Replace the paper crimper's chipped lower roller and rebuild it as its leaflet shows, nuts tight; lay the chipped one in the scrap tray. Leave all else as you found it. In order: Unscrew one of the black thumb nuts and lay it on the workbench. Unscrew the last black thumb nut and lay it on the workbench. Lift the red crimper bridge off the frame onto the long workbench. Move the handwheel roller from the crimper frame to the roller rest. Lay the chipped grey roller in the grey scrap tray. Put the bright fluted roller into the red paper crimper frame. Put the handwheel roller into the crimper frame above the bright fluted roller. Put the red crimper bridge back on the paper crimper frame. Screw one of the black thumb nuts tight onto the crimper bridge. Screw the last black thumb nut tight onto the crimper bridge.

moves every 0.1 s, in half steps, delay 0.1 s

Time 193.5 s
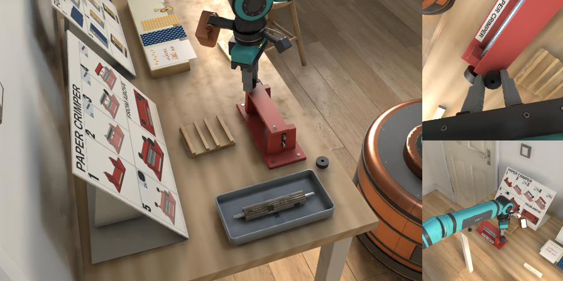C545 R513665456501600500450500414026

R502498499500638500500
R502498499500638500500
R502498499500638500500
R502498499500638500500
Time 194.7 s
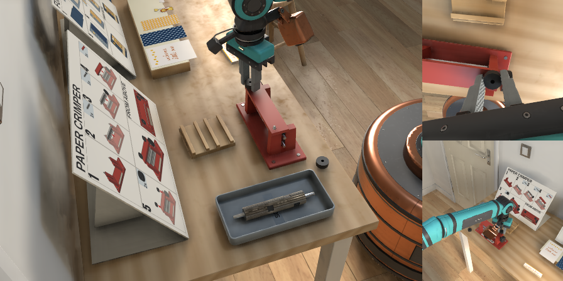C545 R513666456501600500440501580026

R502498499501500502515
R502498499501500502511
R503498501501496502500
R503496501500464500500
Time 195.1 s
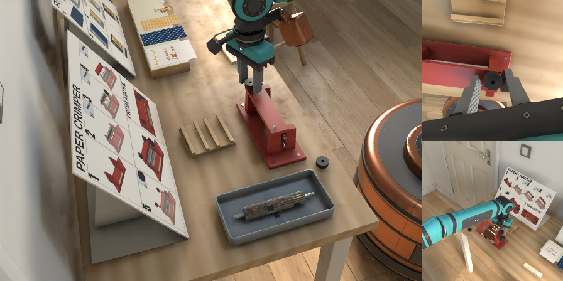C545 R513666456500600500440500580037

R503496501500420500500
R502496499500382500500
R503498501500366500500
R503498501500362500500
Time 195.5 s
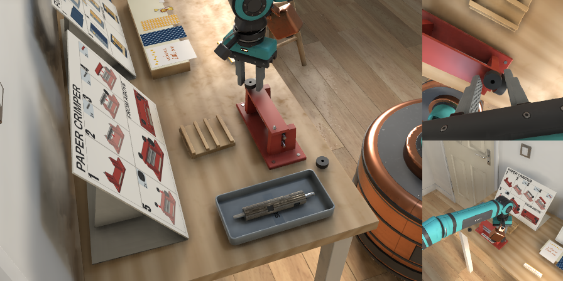C545 R513666456500600500411501545037

R503498501500362500500
R502498499500362500500
R502498499501364502500
R502498499501364502500
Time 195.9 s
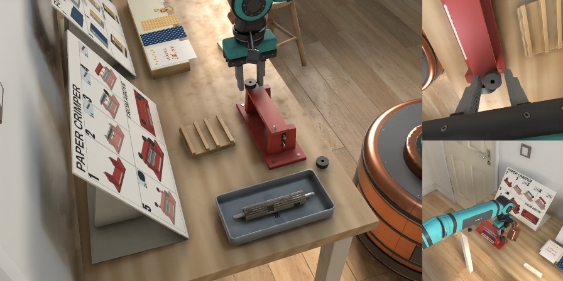C545 R513666456501600500406501466037

R503496501501364502500
R503496501500362500500
R503496501500362500500
R502498499498362501500
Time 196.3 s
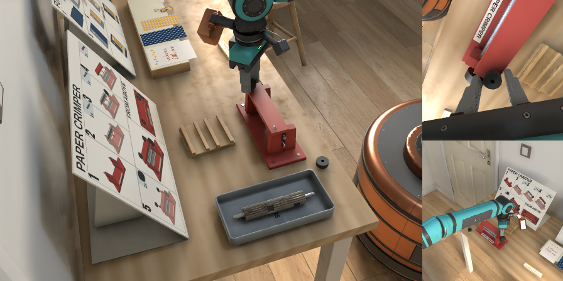C545 R513666456501600501459501409037

R502498499498362501500
R503498501498364501500
R503498501500364500500
R503498501500364500500
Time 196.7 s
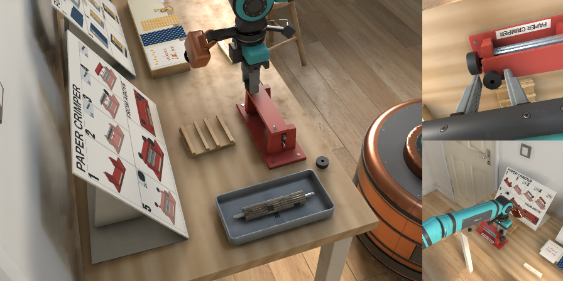C545 R513666456500600500538500408037

R502496499500362500500
R502496499500362500500
R502496499500362500500
R502498499500362500500
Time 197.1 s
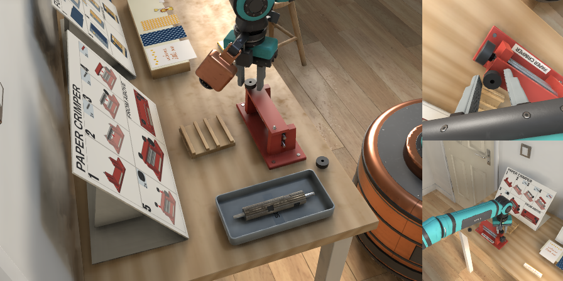C545 R513665456500600501593501464037

R500498500499364498500
R501498502499364498500
R501498502499364498500
R503498501500362500500
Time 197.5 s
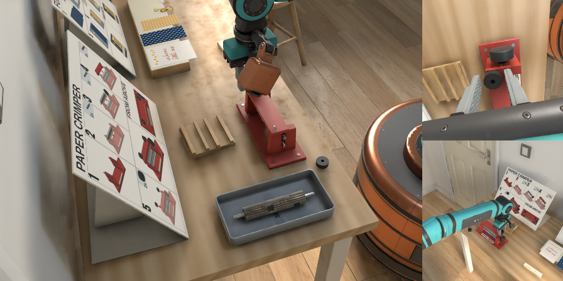C545 R513666456500600500591500542037

R502498499500362500500
R502498499500382500500
R502498499500426500500
R502498499500468500479
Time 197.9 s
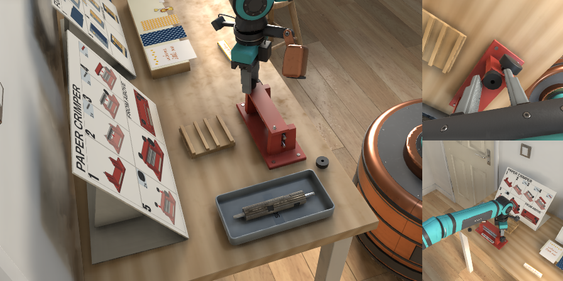C545 R513666456500600499536501593037

hold
hold
hold
R502496499500520500500
R502496499500562500500
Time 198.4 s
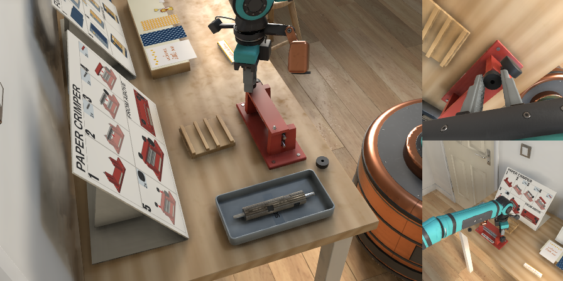C545 R513666456500600499529501596027

R502496499500604500500
R502496499500630500500
R502496499500636500500
R502496499500636500500
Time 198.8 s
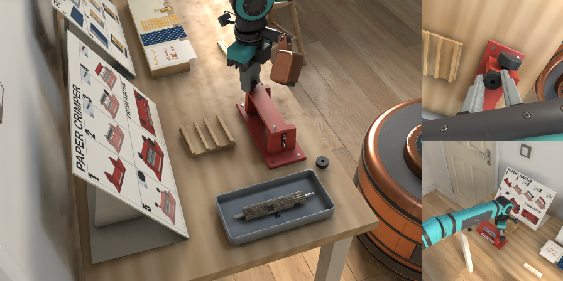C545 R513666456500600499570501571027

R502496499500636500500
R502496499500638500500
R502496499500638500500
R502496499500638500500
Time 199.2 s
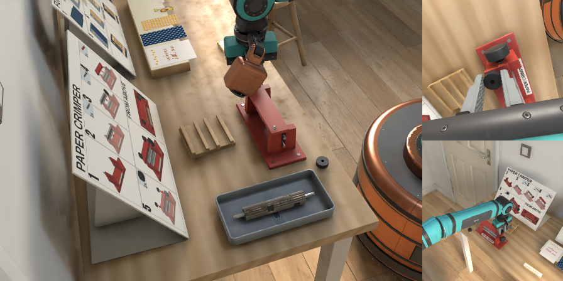C545 R513666456499600500600501499027

R502496499500638500500
R502496499500638500500
R502496499500638500500
R502496499498636501500
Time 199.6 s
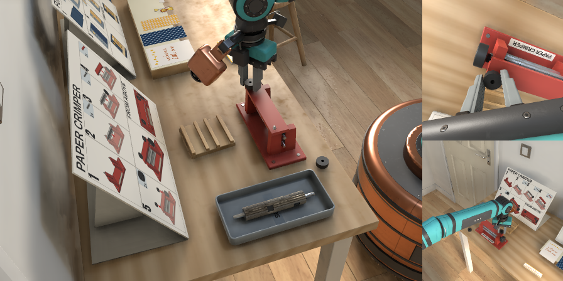C545 R513666456500600501568501427027

R502496499498636501500
R502496499498636501500
R502496499498638501500
R502496499500638500500
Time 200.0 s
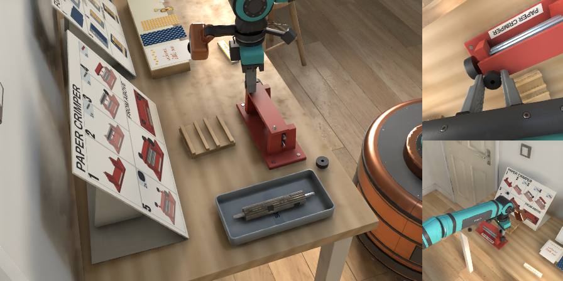C545 R513666456500600501494501400027

R502496499500638500500
R502496499500638500500
R502496499500638500500
R502496499500638500500
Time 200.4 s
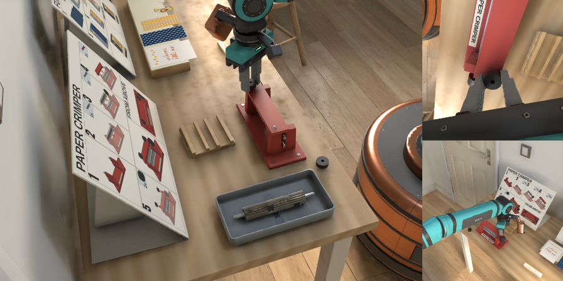C545 R513666456501600500424501436027

R502496499500636500500
R503496501501636502500
R503496501501636502500
R503496501500638500500
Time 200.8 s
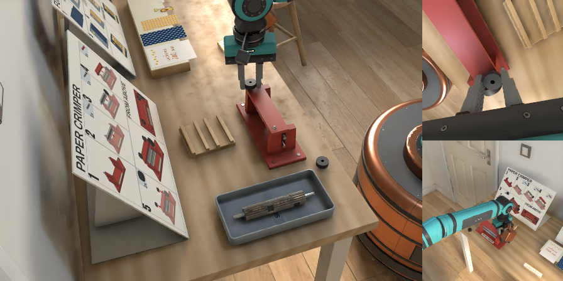C545 R513666456501600500401501511027

R502496499500630500500
R502496499500594500500
hold
hold
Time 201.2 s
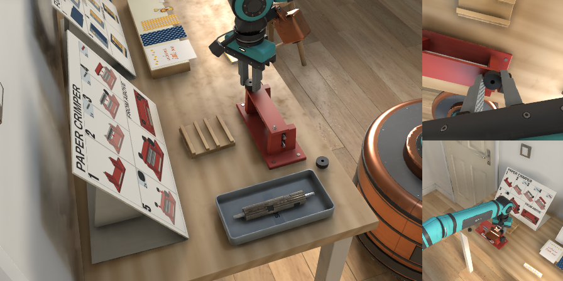C545 R513666456501600500434501576027

hold
hold
R503496501500500500514
R503496501500500500510
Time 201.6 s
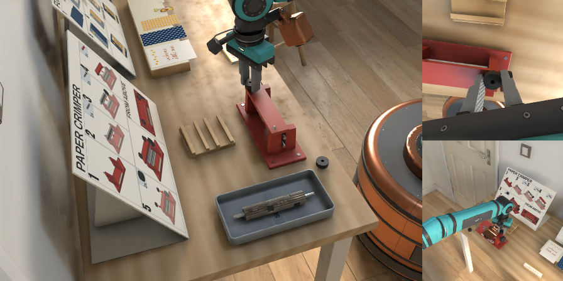C545 R513666456501600500440501580027

hold
hold
R502498499500492500500
R502498499500456500500
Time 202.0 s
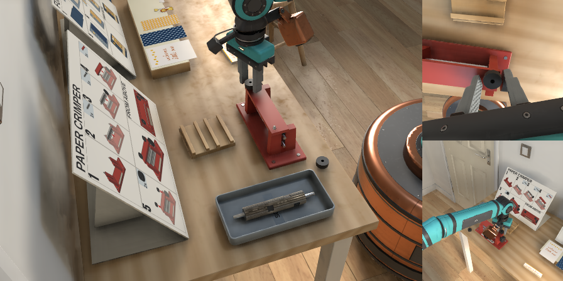C545 R513666456501600500440501580037

R502498499500412500500
R503498501501378502500
R503498501501366502500
R503498501501362502500
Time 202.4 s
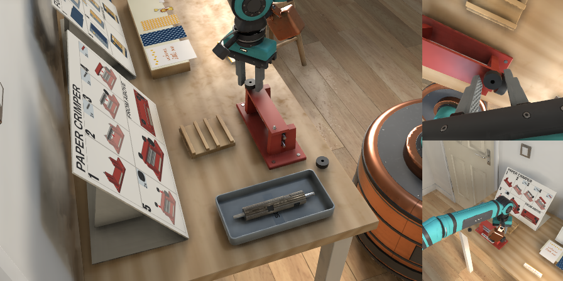C545 R513666456501600500413501550037

R502498499500362500500
R502498499500362500500
R502496499500364500500
R503496501500364500500
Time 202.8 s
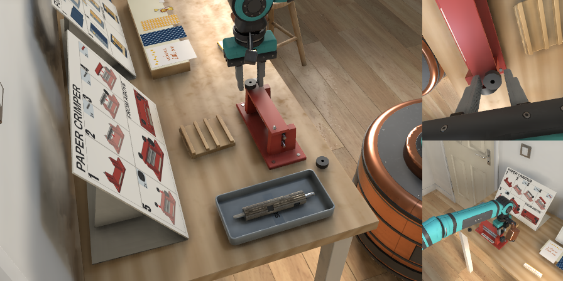C545 R513666456501600500404501472037

R503496501500364500500
R503498501500362500500
R502498499498362501500
R502498499498362501500
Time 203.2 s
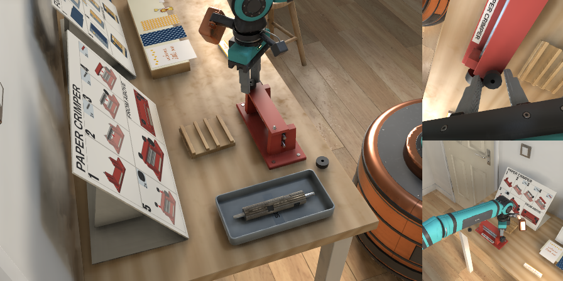C545 R513666456501600501454501411037

R502498499498362501500
R503498501499362503500
R503498501498364501500
R503496501500364500500
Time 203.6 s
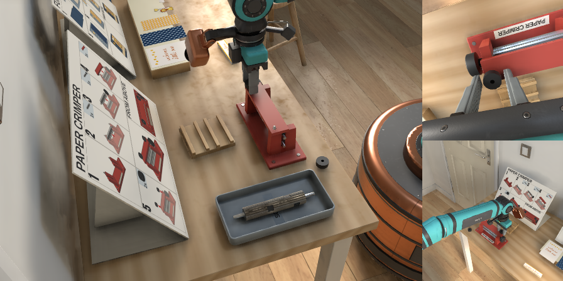C545 R513666456500600500533500406037

R502496499500364500500
R502498499500362500500
R502498499500362500500
R500498500500362500500
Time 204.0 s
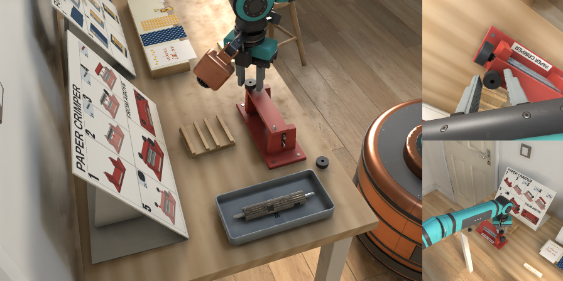C545 R513666456500600500591500458037

R500498500500364500500
R503498501499364498500
R503498501499364498500
R503496501500362500500
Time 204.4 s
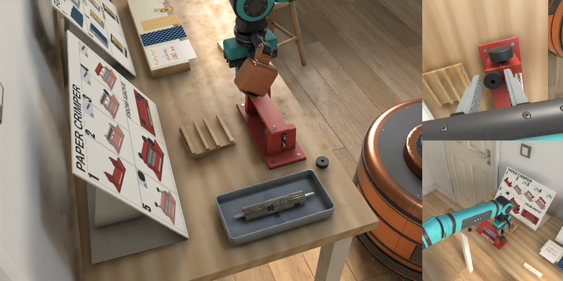C545 R513666456499600500593501537037

R502496499500362500500
R502496499500390500500
R502498499502434499479
hold
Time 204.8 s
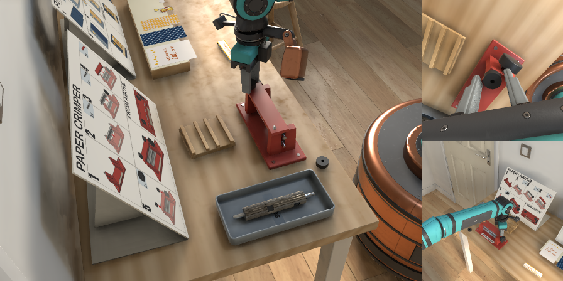C545 R513666456500600499540501592037

hold
hold
hold
hold
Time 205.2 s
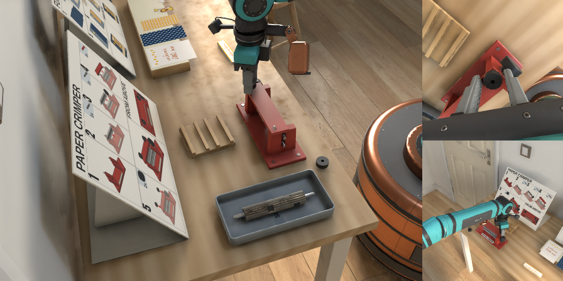C545 R513666456500600500529500596028

hold
R502498499500528500500
R502498499498572501500
R502498499498612501500
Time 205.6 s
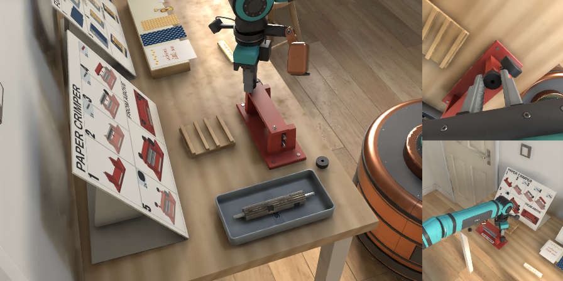C545 R513666456500600500536500593027

R502498499498632501500
R502498499498636501500
R502498499498636501500
R502498499498636501500
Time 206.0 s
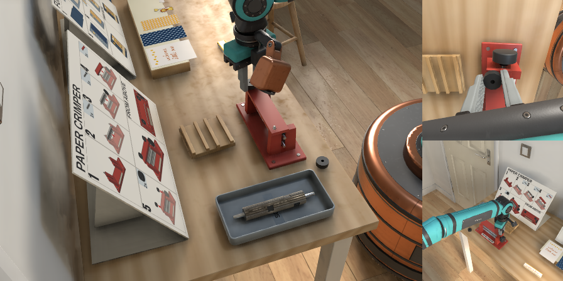C545 R513666456500600500590500544027

R502498499501638502500
R502498499501638502500
R502498499501638502500
R502498499501638502500
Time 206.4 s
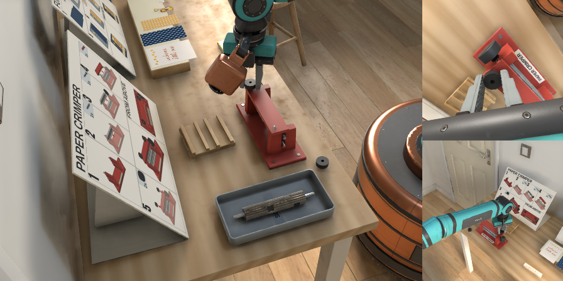C545 R513666456500600500594500465027

R502498499501638502500
R502498499501638502500
R502498499501636502500
R502498499501636502500
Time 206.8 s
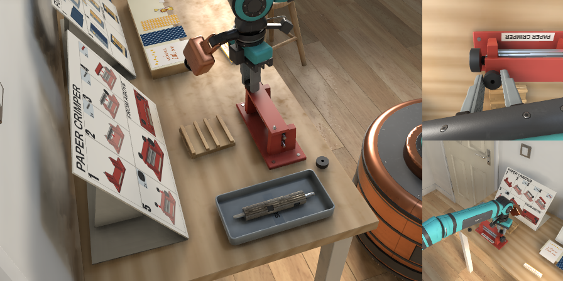C545 R513666456501600500539500408027

R502498499501636502500
R502498499503638501500
R503498501503638501500
R503498501502638499500
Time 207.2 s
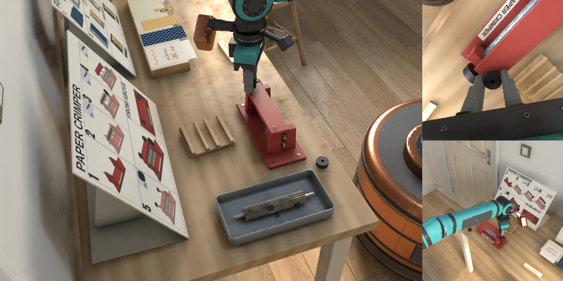C545 R513666456500600500461500408027

R503498501502638499500
R502498499502638499500
R502498499502638499500
R502498499502636499500
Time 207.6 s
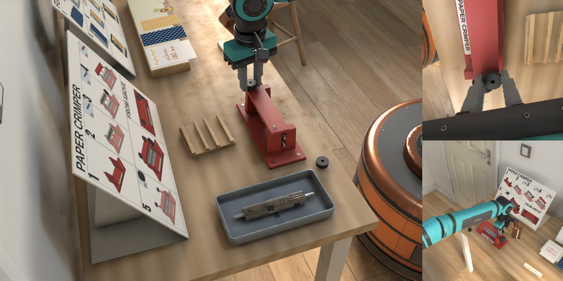C545 R513666456500600500406500465027

R502498499502636499500
R502498499499636498500
R502498499499638498500
R502498499499624498500
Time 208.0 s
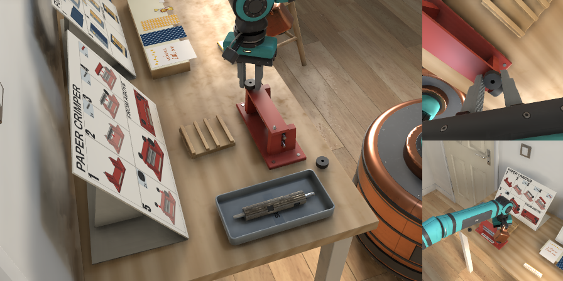C545 R513666456500600500410500543027

R502498499499584498500
hold
R502498499498512501500
hold
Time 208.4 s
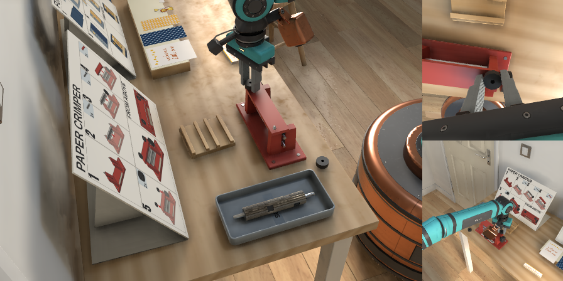C545 R513666456500600500439500580027

hold
R502498499500500500515
R502498499500500500510
R503496501500498500500
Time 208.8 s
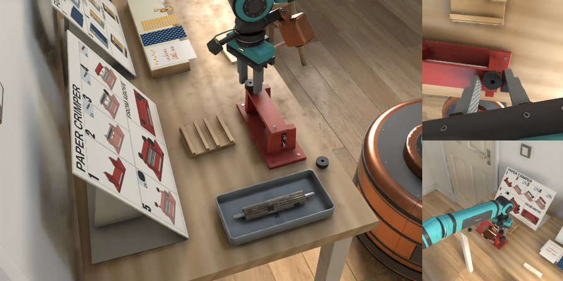C545 R513666456500600500440500580042

R503496501498468501500
R503496501500424500500
R502498499500386500500
R502498499500368500500
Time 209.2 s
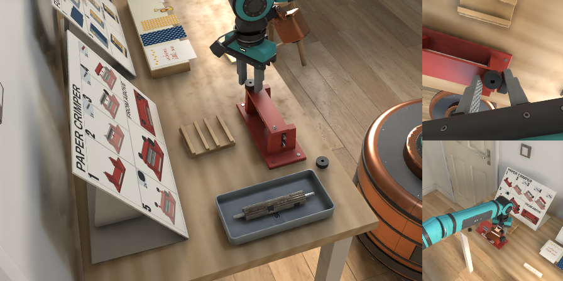C545 R513666456500600500422500563037

R502498499500362500500
R503496501500362500500
R503498501500362500500
R503498501500362500500
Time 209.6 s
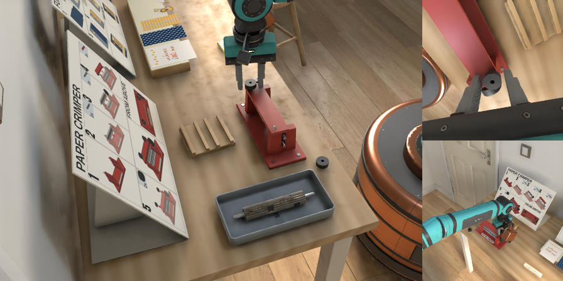C545 R513666456501600500401501488037

R503498501501362502500
R502496499501362502500
R502496499501364502500
R502496499500364500500
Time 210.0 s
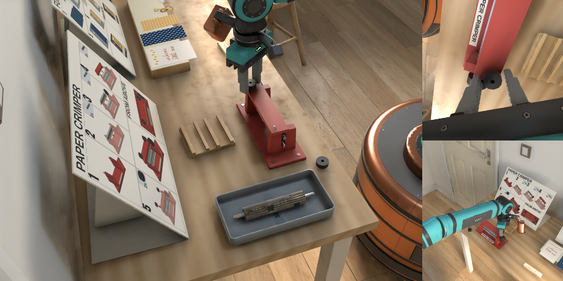C545 R513666456500600501441501420037

R503498501500364500500
R503498501498362501500
R503498501498362501500
R503498501498362501500
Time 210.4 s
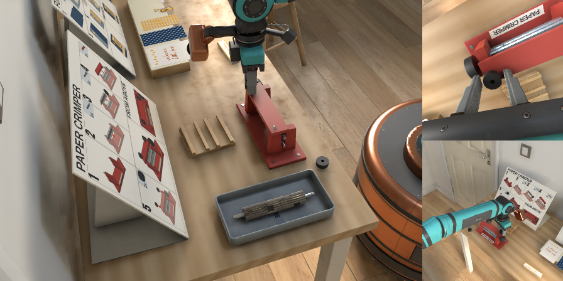C545 R513666456500600501517501401037

R502498499500364500500
R502498499500364500500
R502496499500364500500
R503496501500362500500
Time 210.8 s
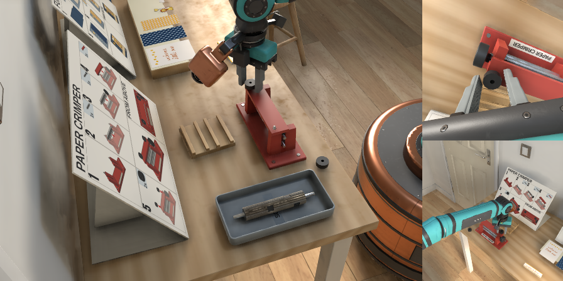C545 R513666456500600500583501444037

R503496501500362500500
R502498499500362500500
R500498500499362498500
R500498500501364497500
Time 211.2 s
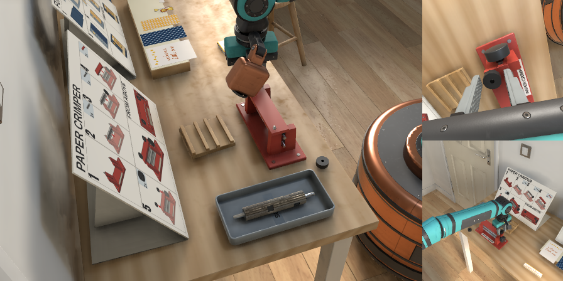C545 R513666456499600500598501522037

R503498501502364499500
R502498499500364500500
R503498501500378500500
R502498499500420500500
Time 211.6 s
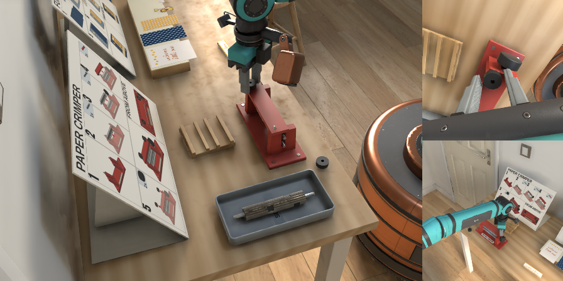C545 R513666456500600500552501585037

R502498499500462500479
hold
hold
hold
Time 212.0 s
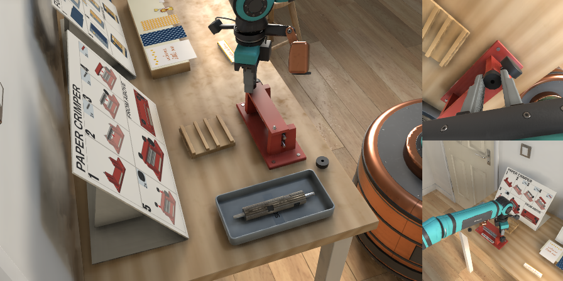C545 R513666456500600499529501596026

R502496499500518500500
R502498499500560500500
R502498499500600500500
R502498499500628500500
R502498499500636500500
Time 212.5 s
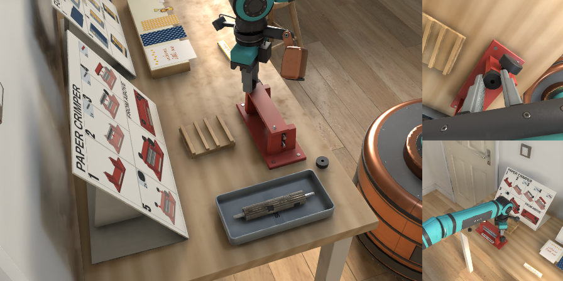C545 R513666456500600500553500585026

R502496499500638500500
R502496499500636500500
R502496499500636500500
R502496499500636500500
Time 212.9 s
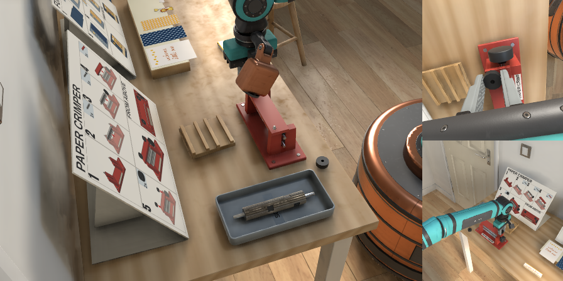C545 R513666456500600500598500521026

R502496499501638502500
R503496501501638502500
R503496501501638502500
R503496501501638502500
